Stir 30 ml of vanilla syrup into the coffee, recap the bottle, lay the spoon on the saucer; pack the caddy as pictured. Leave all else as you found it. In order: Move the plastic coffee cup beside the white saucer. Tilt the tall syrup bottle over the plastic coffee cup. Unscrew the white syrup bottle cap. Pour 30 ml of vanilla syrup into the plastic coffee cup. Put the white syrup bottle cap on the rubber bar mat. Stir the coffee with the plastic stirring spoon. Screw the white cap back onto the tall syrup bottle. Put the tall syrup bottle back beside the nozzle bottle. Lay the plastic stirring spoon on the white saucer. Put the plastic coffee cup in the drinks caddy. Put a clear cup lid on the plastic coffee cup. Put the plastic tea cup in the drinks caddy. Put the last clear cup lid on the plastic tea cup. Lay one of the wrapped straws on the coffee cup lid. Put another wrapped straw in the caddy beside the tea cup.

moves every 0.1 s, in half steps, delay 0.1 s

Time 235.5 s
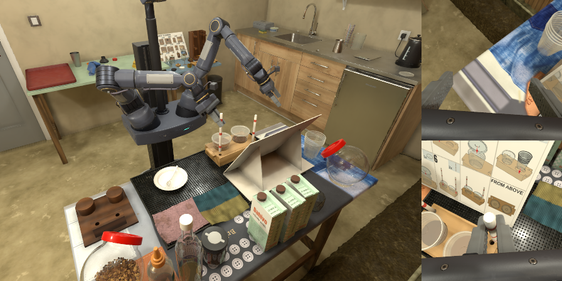C535 R511638474561574471457499410011e398589480 L590645550565574486479500402104e508566613

R497524503499498498500
hold
hold
R498498501
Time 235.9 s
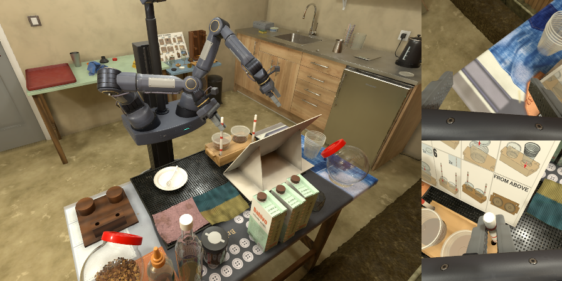C535 R511641474562573471458500409011e398590479 L590645550565574486479500402104e508566613

hold
hold
hold
R496500499
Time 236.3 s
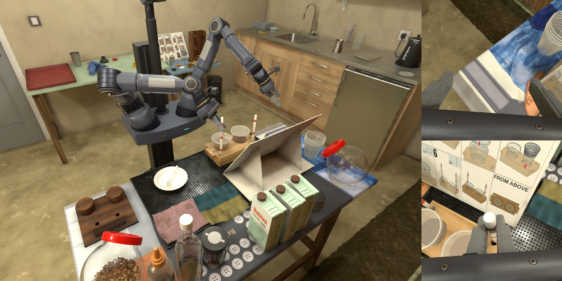C535 R511641474562573471458500409011e398590479 L590645550565574486479500402104e508566613

hold
hold
R498498501
hold
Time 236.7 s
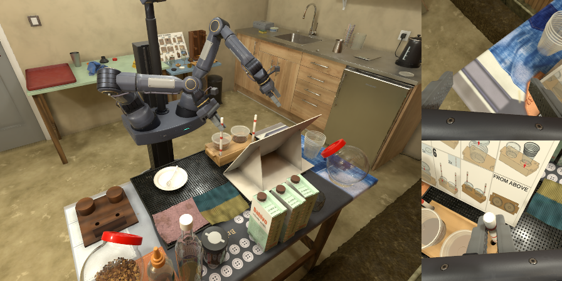C535 R511641474562573471458500409011e397590479 L590645550565574486479500402104e508566613

R497498503
R496498508
R494500508
R494500508
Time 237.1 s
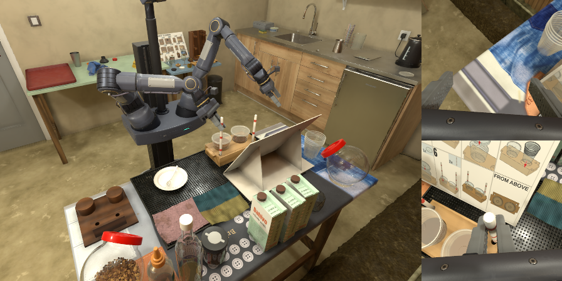C535 R510641475562573471458500409011e397589480 L590645550565574486479500402104e508566613

R495504506
R497506503
R499510503
R498510501
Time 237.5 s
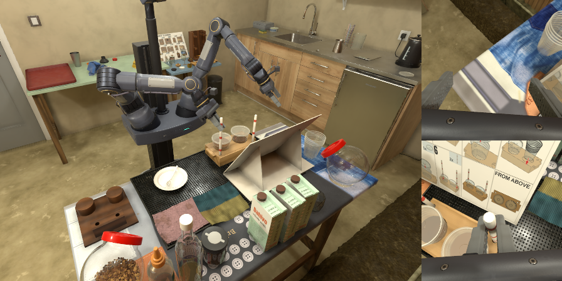C535 R510643476562573471458500409011e397589480 L590645550565574486479500402104e508566613

R499510503
R498510501
R498510501
R498510501
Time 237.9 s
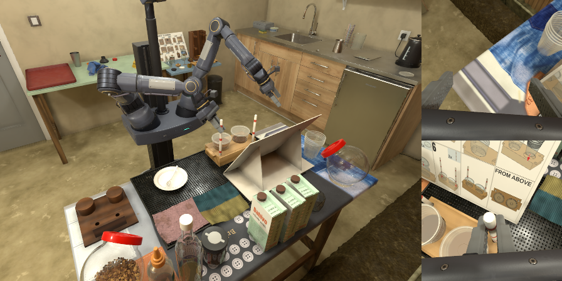C535 R510645476562573471458500409011e398590479 L590645550565574486479500402104e508566613

R498510501
R498510501
R496510501
R497510503
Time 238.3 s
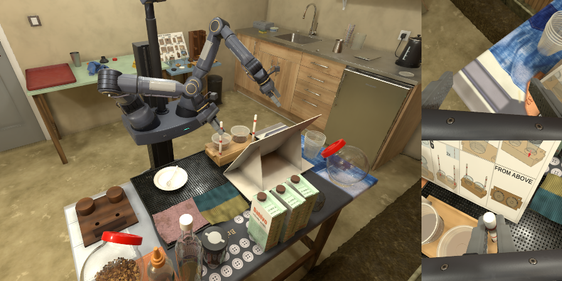C535 R510648475562573471458500409011e398591479 L590645550565574486479500402104e508566613

R499508503
R498510501
R498510501
R498510501
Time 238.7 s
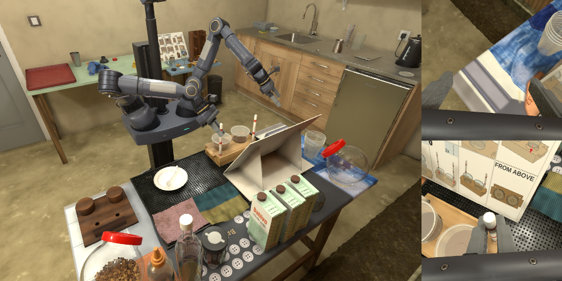C535 R510650476562573471458500409011e399591478 L590645550565574486479500402104e508566613

R498508501
R496510501
R496510501
R498510501
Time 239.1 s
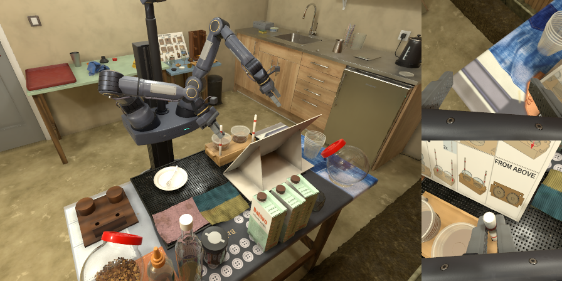C535 R510653476562573471458500409011e399592478 L590645550565574486479500402104e508566613

R498506501
R499502503
hold
hold
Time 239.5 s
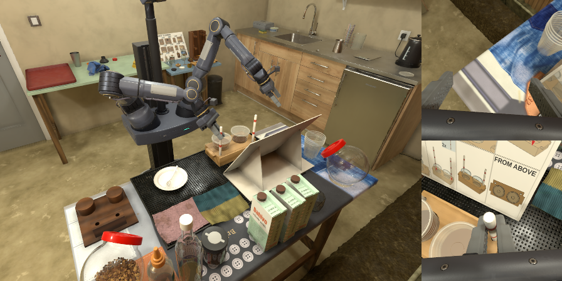C535 R510654476562573471458500409011e399592478 L590645550565574486479500402104e508566613

hold
R498498501500500500525
hold
hold
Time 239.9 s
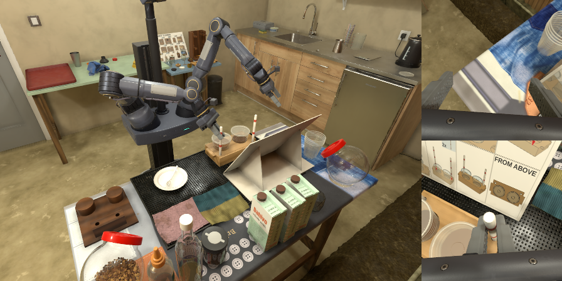C535 R510654476562573471458500409011e399592478 L590645550565574486479500402104e508566613

hold
hold
hold
R490490503
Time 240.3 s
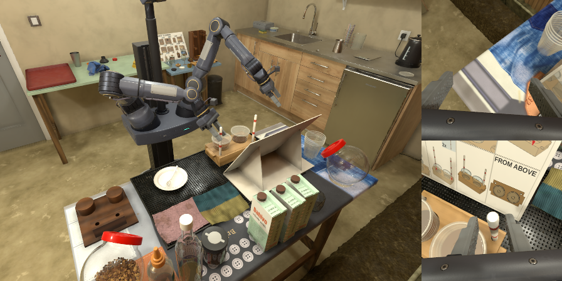C535 R510654476562573471458500409036e399592478 L590645550565574486479500402104e508566613

R476476510
R462456518e461476515
R448440523e446468523
R443434526e440462529
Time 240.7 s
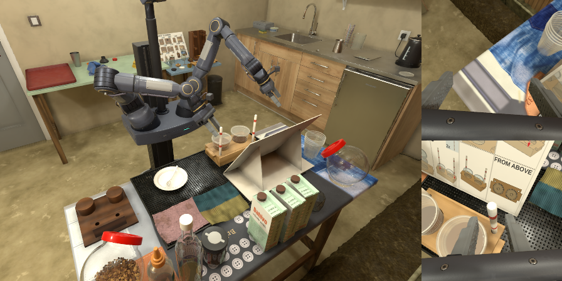C535 R503645479562573471458500409036e391587481 L590645550565574486479500402104e508566613

R443434526e440462536
R450442522e446468534
R460454519e458478528
R474472512
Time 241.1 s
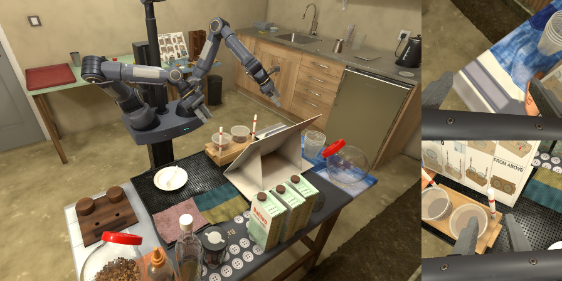C535 R493633484562573471458499409036e380580488 L590645550565574486479500402104e508565613

R489486506
L498498501
hold
hold
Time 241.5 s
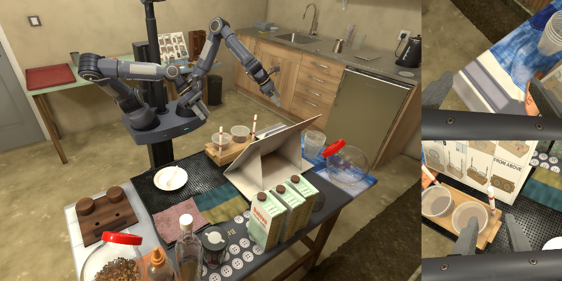C535 R492632484562573471458500409036e379579489 L590645550565574486479500402104e508565613

hold
hold
hold
hold
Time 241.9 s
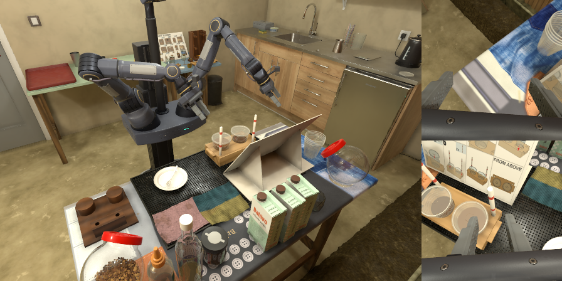C535 R492632484562573471458500409036e379579489 L590645550565574486479500402104e508565613

hold
hold
hold
hold
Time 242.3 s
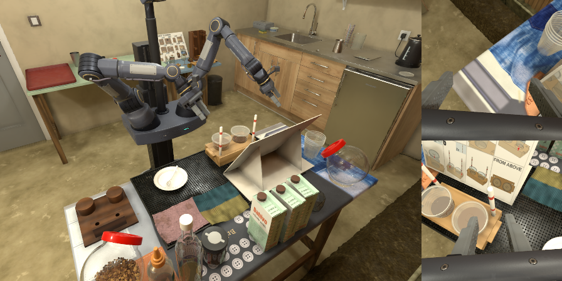C535 R492632484562573471458500409036e379579489 L590645550565574486479500402104e508565613

hold
hold
hold
hold
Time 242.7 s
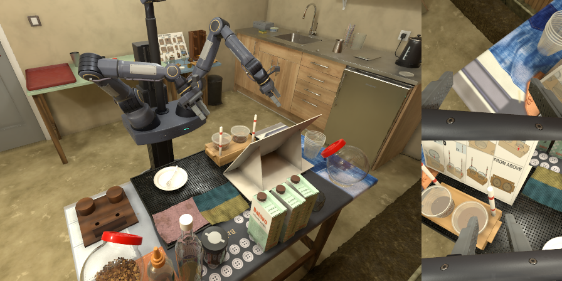C535 R492632484562573471458500409036e379579489 L590645550565574486479500402104e508565613

hold
hold
hold
hold
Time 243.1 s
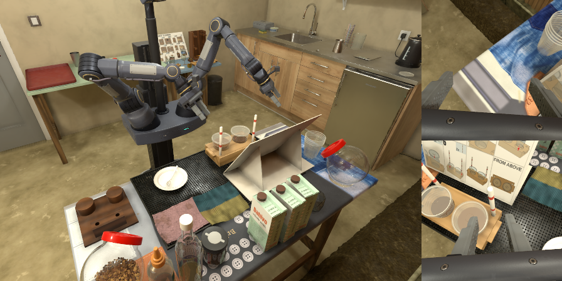C535 R492632484562573471458500409036e379579489 L590645550565574486479500402104e508565613

done
